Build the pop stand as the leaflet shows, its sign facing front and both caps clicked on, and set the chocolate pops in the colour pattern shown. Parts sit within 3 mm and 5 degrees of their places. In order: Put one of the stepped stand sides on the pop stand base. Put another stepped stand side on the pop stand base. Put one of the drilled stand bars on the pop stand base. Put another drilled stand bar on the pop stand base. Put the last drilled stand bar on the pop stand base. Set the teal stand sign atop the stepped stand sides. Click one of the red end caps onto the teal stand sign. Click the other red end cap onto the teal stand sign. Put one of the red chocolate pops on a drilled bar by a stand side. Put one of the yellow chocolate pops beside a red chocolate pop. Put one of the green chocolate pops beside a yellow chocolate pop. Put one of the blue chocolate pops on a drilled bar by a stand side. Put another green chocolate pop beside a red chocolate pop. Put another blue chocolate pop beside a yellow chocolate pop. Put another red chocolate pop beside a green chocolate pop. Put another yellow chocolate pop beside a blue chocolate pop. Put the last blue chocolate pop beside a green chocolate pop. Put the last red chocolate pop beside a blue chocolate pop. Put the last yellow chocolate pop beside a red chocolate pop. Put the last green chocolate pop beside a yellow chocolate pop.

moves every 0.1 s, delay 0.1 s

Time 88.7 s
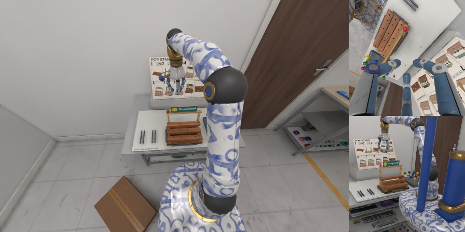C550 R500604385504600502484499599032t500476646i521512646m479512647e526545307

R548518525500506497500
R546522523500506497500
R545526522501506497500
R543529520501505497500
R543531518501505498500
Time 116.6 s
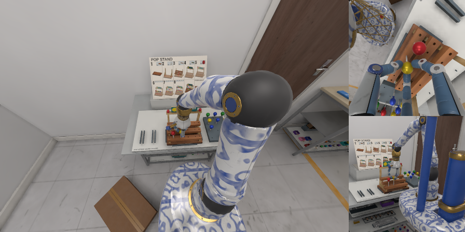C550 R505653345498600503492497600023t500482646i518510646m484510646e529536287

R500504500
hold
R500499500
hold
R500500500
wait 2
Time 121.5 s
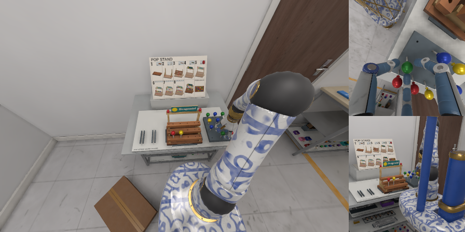C550 R573662349500600503492497600036t500474646i523513647m478513646e549541296

Rt500504500i496497500m503498500
Rt500504500i496497500m503498500
Rt500504500i496498500m503498500
Rt500504500m503498500
Rt500501499i497499498m502499499
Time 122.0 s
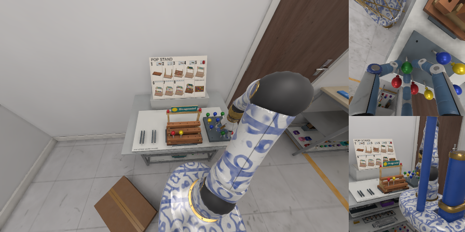C550 R573662350500600503492497600026t500480647i518510647m481511647e549541296

R500496500t500505498i492495496m507496497
R500490500t500509496i487492493m512493494
R500480500t500510495i487492493m513492493
R498471499
R488467499500502501500t500509496
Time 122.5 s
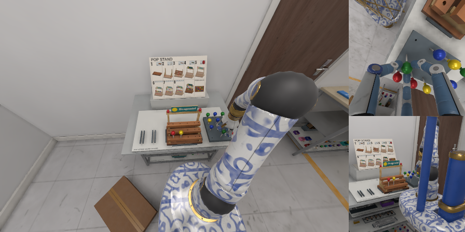C550 R573656350500600503492497600023t500481646i516509646m483510646e547540294

R476468498500504500500
R463475498499506500500m512493494
R453482498499506500500
R449490498500507500500
R447495497500508500500
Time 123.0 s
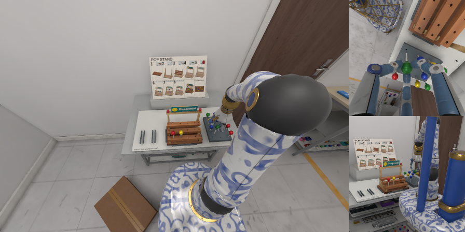C550 R556643348501600503501497600023t500481646i516509646m483510646e539535283

R446499497500508501500
R447502498500507501500
R449504498500507501500
R451506498500506500500
R458507498500504500500
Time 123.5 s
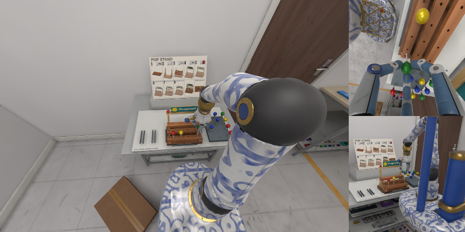C550 R529643347502600503514497599023t500481646i516509646m483510646e532534278

R467508498500503501500
R481508499
R492508500500501501500
R498505500
R499502500
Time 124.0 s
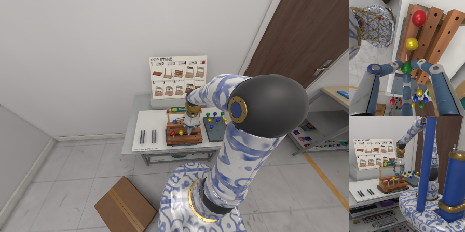C550 R517648346502600503518497598023t500481646i516509646m483510646e530535282

hold
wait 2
R501501500
R500502500500500498500
R500503501
R500503501500500498500
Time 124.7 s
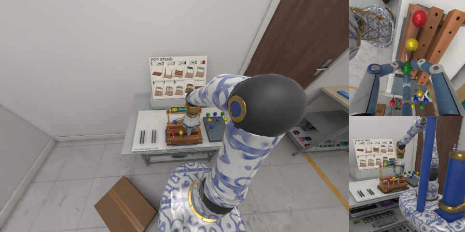C550 R517648346503600503518497598023t500481646i516509646m483510646e530535282

R501503500
hold
R500501500
R500501500
R500501500
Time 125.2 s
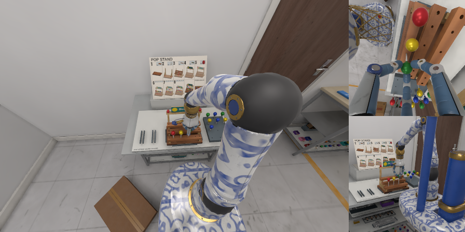C550 R517649346504600503518496598023t500481646i516509646m483510646e530535284

R500501500
R500502499
R499504499
R498505499
R498505499
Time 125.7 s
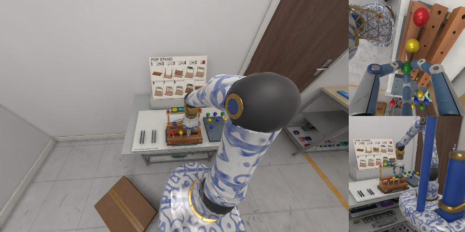C550 R517651346504600503518496598023t500481646i516509646m483510646e530535284

R499505499i488494495
R500505499
R500504500
hold
R500500500
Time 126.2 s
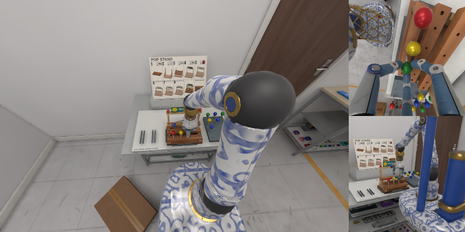C550 R517653346504600503518496598023t500481646i516509646m483510646e530536286

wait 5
Rt500508496i489494494m511493494
Rt500504499i495497498m505497498
Rt500499500i501500500m500501500
Ri501501500m499501500
hold
hold
hold
Rt500496500i503502500m497501500
Rt500495500i504502500m496502500
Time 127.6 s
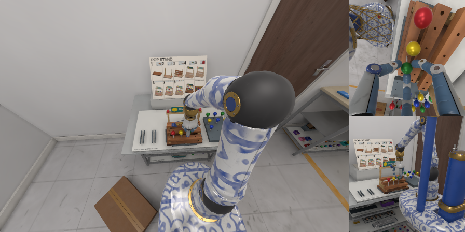C550 R517653346504600503518496598026t500479646i518510646m481511646e530536286

R500499500
Ri503502500m499501500
R500498500
R500494500
R500487500t500499500m500500501
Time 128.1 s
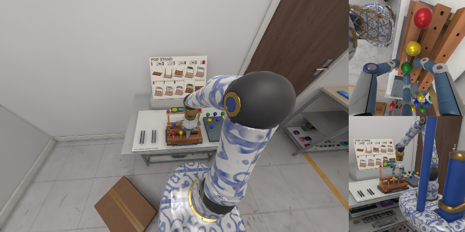C550 R517653346504600503518496598035t500475646i522513646m478513646e530536286

R501478500
R505470502
R517467507t500500501
R531468513
R542474518499500500500
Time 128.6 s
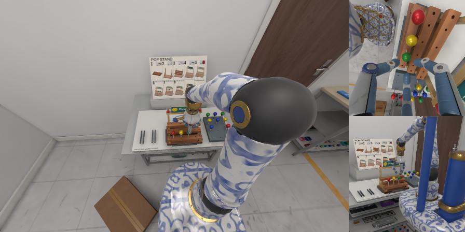C550 R520641347504600503518496598037t500474646i523513646m477513647e530534278

R547482520499500500500
R550492521498500500500
R550503521
R547518520499500500500
R541532516
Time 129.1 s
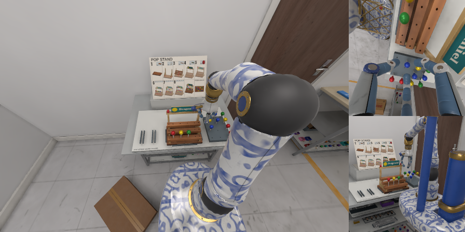C550 R543634357503600501518499598036t500474647i523513646m478513647e535535284

R530544511
R518547507500500499500
R509545503
R504538501
R501526499
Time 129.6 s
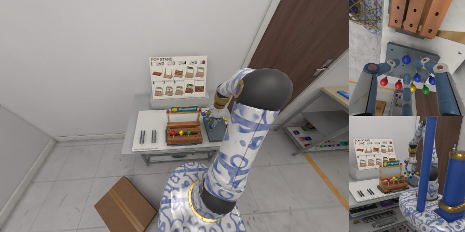C550 R557654363503600499518500598036t500474647i523513646m478513647e542542300

R500515499
R500507500
hold
hold
hold
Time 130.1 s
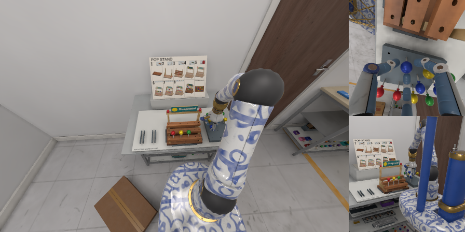C550 R557662363503600500518499598036t500474647i523513646m478513647e543544304

hold
Rt500505500i497498500m504498500
R500500499t500506500i496498500m505497500
Rt500506499i496498500
R500500499t500505499i496498500m505497499
Rt500503500i496498500m503498500
Rt500502500i498499499m503498499
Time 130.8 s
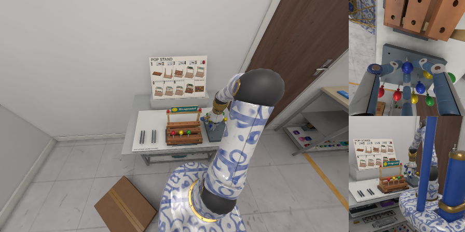C550 R557662362503600500518499598025t500481647i519511647m482510647e543544304

Rt500505497i493496496m508495496
Rt500510495i488493493m513492492
R500496500t500510495i487492493m514492492
R500490500
R499481500m513493494
R498474499
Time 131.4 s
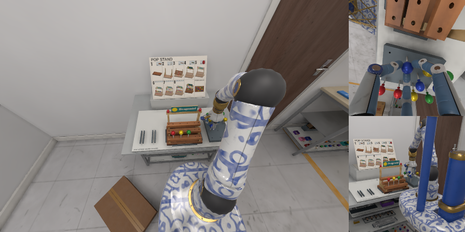C550 R557659362503600500518499598023t500482646i518510646m484509646e543544303

R490471495
R480473490
R469478484500500501500
R461485479
R458491477500500501500
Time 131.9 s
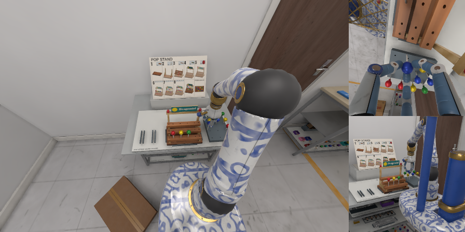C550 R548647357503600501518499598023t500482646i518510646m484509646e538538292

R458496478
R465501481500500501500
R472505485
R484507491
R493507496
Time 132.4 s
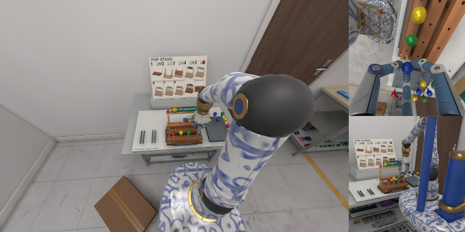C550 R530646347502600501518498598023t500482646i518510646m484509646e532535282

R498505500
hold
R500500500
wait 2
R501500500500500501500
R503501500500500503500
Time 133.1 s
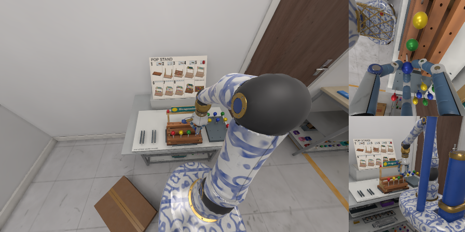C550 R529648347502600501518499598023t500482646i518510646m484509646e532535283

R503502500500500504500
R502503500500500503500
R501503500
R500503500
R500502500
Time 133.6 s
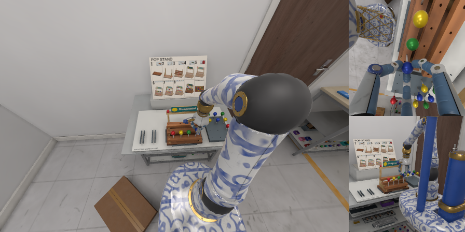C550 R530649347498600501518499598023t500482646i518510646m484509646e533535283

R500501500
R500501500
R500501500
R500501500
R500501500
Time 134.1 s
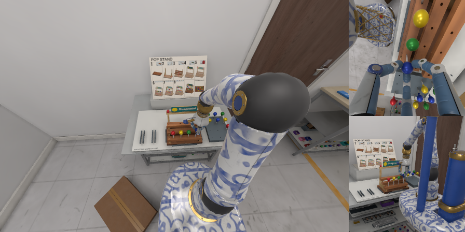C550 R530650347498600501518499598023t500482646i518510646m484509646e533535284

R500502499
R499504499
R499505499
R499505499
R499505499
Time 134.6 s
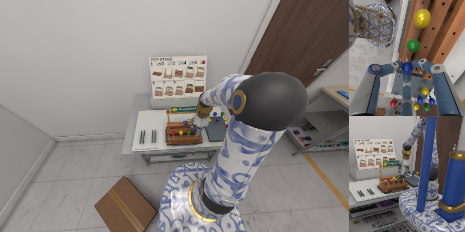C550 R529652347498600501518500598023t500482646i518510646m484509646e533536285

R499505499
R500504500
hold
R500500500
hold
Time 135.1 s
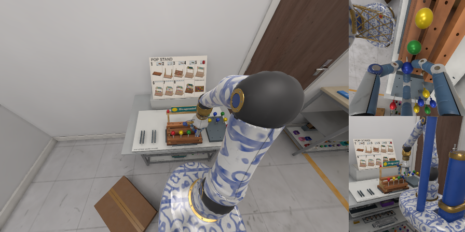C550 R529654346498600501518499598023t500482646i518510646m484509646e533536286

hold
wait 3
Rt500509496i490494495m511495495
Rt500504498i496497498m505498498
Rt500499500i501500500m499500500
Rm499500500
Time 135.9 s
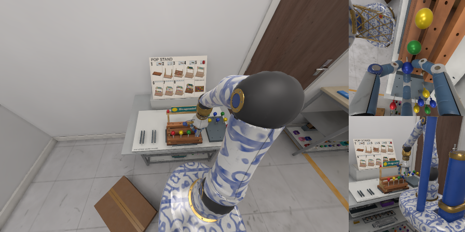C550 R529654346498600501518499598024t500481646i519510646m484510646e533536286

Rt500499500
hold
Ri499500500
Rt500499500i501501500m499501500
Rt500495500i504503500m495503500
R500499500t500494500i505504500m494504500
R500495500i503502500m496503500
R500490500i501500500m498501500
R501480500
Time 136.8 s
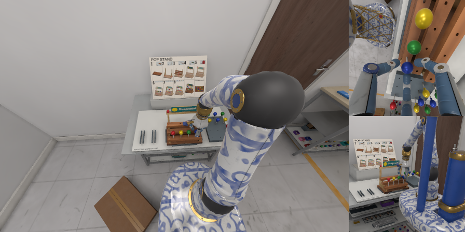C550 R529653346498600501518499598037t500474646i524514646m477513646e533536286

R502470501500498500500
R504460504500495500500
R506452508500491500500
R512452516500488500500
R518456525500486500500
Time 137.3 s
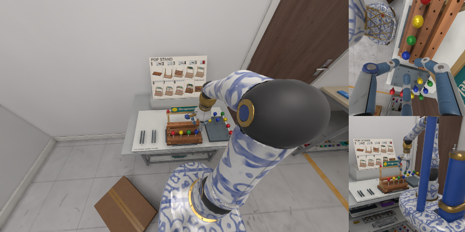C550 R531636348498600502511499599038t500473646i524513646m477513646e532534276

R523468535499485499500
R527480542499485499500
R529495546500484499500
R529507546500483499500
R528520544501483499500
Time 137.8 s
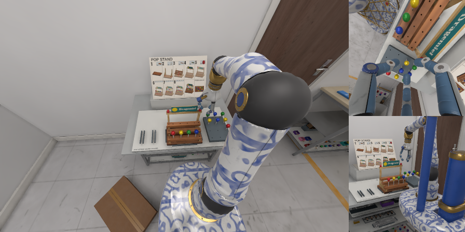C550 R542622366498600500485499599038t500473646i524513646m477513646e536536288

R526530541501483499500
R522538534501484499500
R518544529501485499500
R513550522501486499500
R509553516501487499500
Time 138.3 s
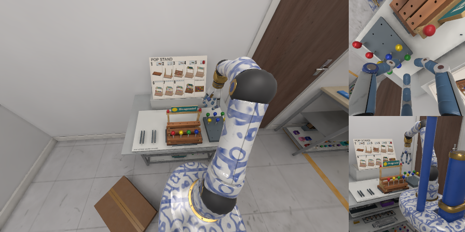C550 R554637385499600499457500590038t500473646i524513646m477513646e543548309

R505549509501490499500
R502543504501494500500
R501531500501497500500
R501519499
R500509500
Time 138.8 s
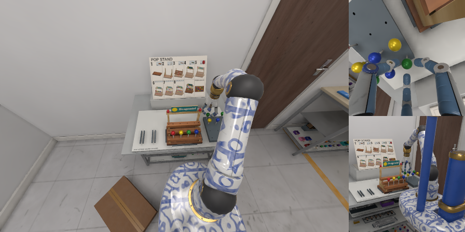C550 R556659390499600499444500583038t500473646i524513646m477513646e547557320

R500504500
hold
hold
hold
R499501500t500504500i497499500m504498500
R498502499t500509500i492496500
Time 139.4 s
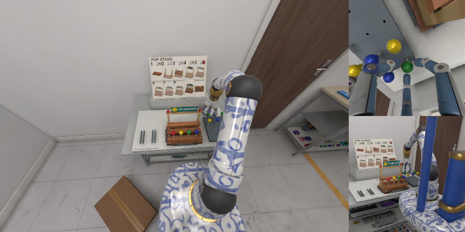C550 R556662390499600500444499583038t500473646i524513646m477513646e547557321

Rt500504500m504498500
R500500500t500504500i496498500m504498500
Rt500503500i497498500m504498500
Rt500501500i499500500m501499500
Rt500504498i493496497m506497497
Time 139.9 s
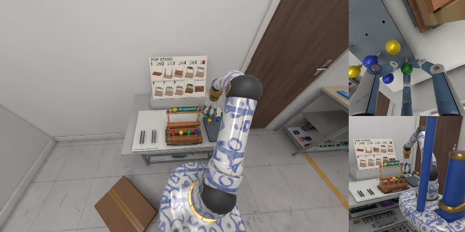C550 R556662390499600500444499583025t500480647i518510647m481511647e547558321

Rt500507496i488494494m511494494
R500495500t500510496i486492493m514492493
R500488500t500509496
R500477499i488493494m512493494
R500466497500501500500
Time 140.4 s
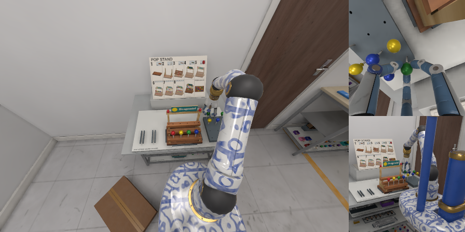C550 R556659390499600500444499583022t500481646i516509646m483510646e547557320

R499456493500503500500
R497450489500504500500
R494447486500505500500
R491448484500506500500
R487449481499506500500
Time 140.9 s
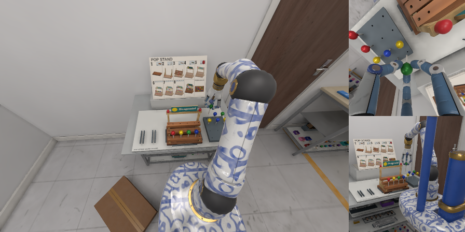C550 R554635385500600501449499586022t500481646i516509646m483510646e544547309

R483451479499506500500
R477454476499507500500
R472459474499508500500
R465465472499508500500
R461472471500508500500
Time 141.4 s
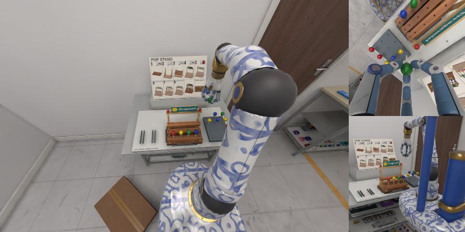C550 R543612372500600501460499592022t500481646i516509646m483510646e537538293

R457481471500508501500
R453490471499508501500
R450500473499507500500
R450509475499507500500
R451518478499508500500
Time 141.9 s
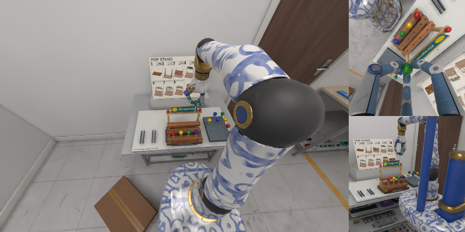C550 R520606358501600502473498596022t500481646i516509646m483510646e531534278

R454526482500508501500
R458534487500507501500
R463539491500506501500
R469544498500506501500
R476547503500505501500
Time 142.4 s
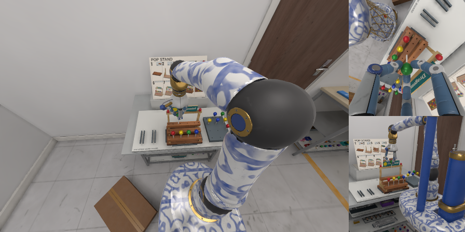C550 R499622350501600502486499599022t500481646i516509646m483510646e528534277

R485544507500504500500
R491537508501503500500
R496526507501502501500
R499516504
R501508502
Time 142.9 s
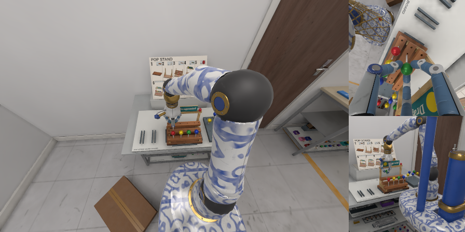C550 R492641353501600501492499600022t500481646i516509646m483510646e525537290

hold
hold
R500500500
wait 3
R500500501
R501502502499501501500
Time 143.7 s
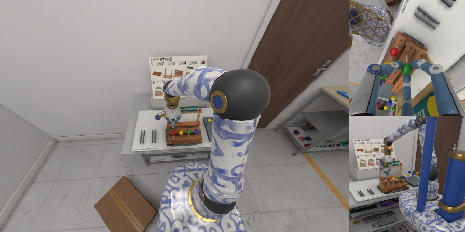C550 R492642354501600502492498600022t500481646i516509646m483510646e525538291

R501503502
R501503501
R500503500
hold
R500502500
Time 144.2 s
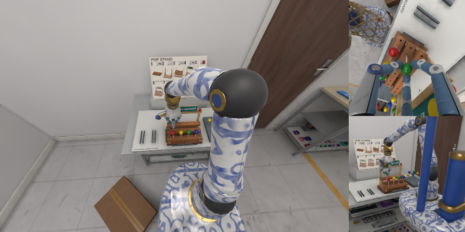C550 R493644354500600501493499600022t500481646i516509646m483510646e525538293

hold
R500501500
R500501500i488494494m512495495
R500501500
R500501500
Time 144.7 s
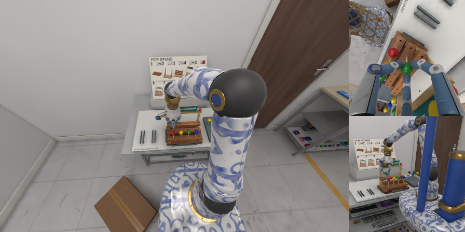C550 R493645354500600501493499600022t500482646i516509646m483510646e525538293

R500502500
R499504499
R499505499
R498505498
R499505499
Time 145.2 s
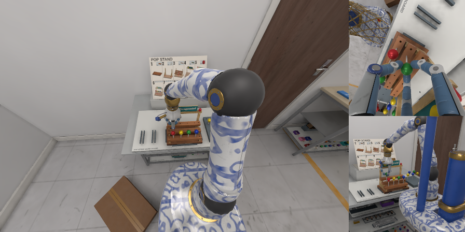C550 R492646354500600501493499600022t500482646i516509646m483510646e524539294

R499505499
R500504500
hold
R500500500
hold
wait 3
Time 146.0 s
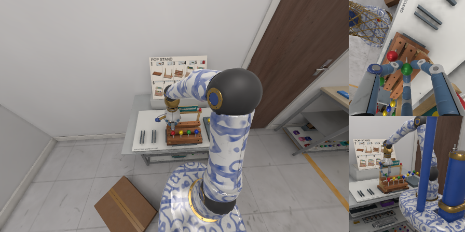C550 R492648354500600501493499600022t500482645i516509646m483510646e524539295

hold
Rt500507497i489494495m510494495
Rt500503499i495498498m504498498
Rt500499500i501500500m500501500
Rm499501500
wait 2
Rt500499500i501501500m499500500
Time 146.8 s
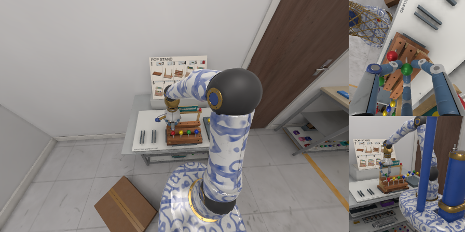C550 R492648354500600501493499600025t500480646i517510646m481511646e524539295

R501498500t500495500i504503500m496502500
R501495500m497502500
R500490499i504502500m498501500
R499484500t500498500
R501479499i502501500m499500500
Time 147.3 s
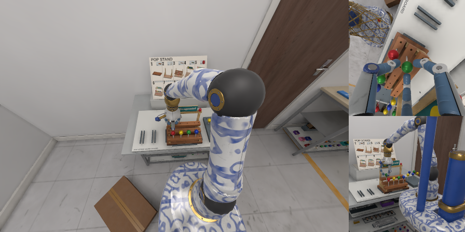C550 R492645353500600501493499600034t500475646i521512646m478513646e524539293

R507483493499500500500t500499501
R515488486t500499501
R528492488
R541493494
R549494501
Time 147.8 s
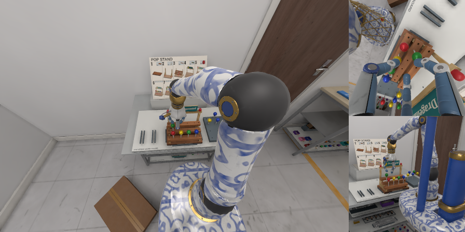C550 R500638349500600500493499600036t500474647i523513646m477513646e527536285

R553495505499500500500
R554497508
R554499512499499500500
R552501514
R552502516499500500500
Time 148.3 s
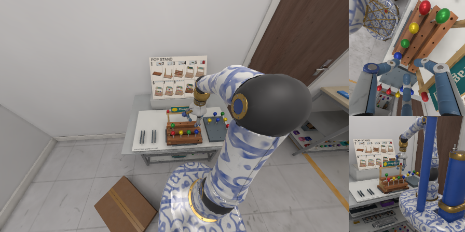C550 R528637354498600499492501600037t500474647i523513646m477513646e532535282

R551504516
R551506518
R549509520500500500500
R547512522
R545517524
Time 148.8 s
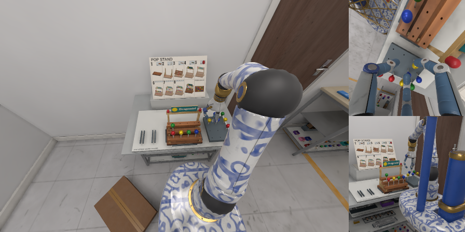C550 R554640363497600498492502600037t500474647i523513646m477513646e539538293

R541522525500500499500
R533528525
R524533525
R513533519
R505529511
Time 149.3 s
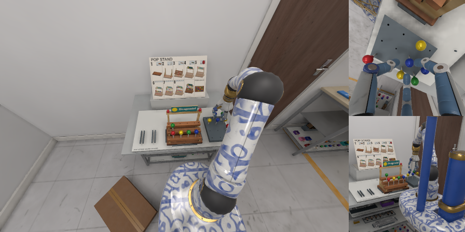C550 R571653376497600497492503600037t500474647i523513646m477513646e549549310

R500521505
R499514502500500500500
R499507500
R499503500
hold
